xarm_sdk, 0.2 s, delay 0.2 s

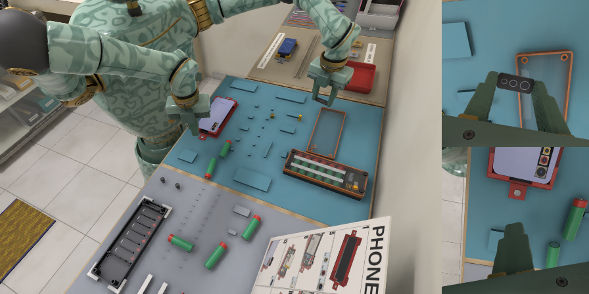R 382 -73 68, 0 2 -100, 76 65 1, 0. L 603 275 61, 1 2 -100, 100 -2 1, 41. Base. Camera 814 -370 610, -47 43 -77, 74 66 -9
right.set_servo_cartesian([381.6, -72.7, 68.0, 179.5, -0.9, 130.7])
right.set_gripper_position(0)
left.set_servo_cartesian([602.6, 275.2, 60.7, 179.7, -1.0, 88.7])
left.set_gripper_position(320)
base.move(0.0, 0.0, 0.0)

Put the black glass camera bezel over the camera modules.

right.set_servo_cartesian([411.3, -167.0, 70.9, 179.5, -0.3, 149.4])
left.set_servo_cartesian([535.6, 192.7, 61.4, 180.0, -0.5, 66.7])
left.set_gripper_position(304)
base.move(-0.1, 0.0, 0.0)
